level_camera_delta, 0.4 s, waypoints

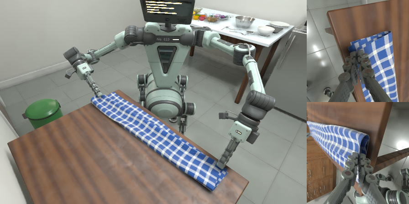R -270 546 725, 56 64 -52, -41 77 50, 2. L 251 552 345, -33 89 -31, -64 -45 -62, 2. Camera 1339, 1 63 77, 100 -2 0

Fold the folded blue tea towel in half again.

R480502482495501495498 L500500500501500499498
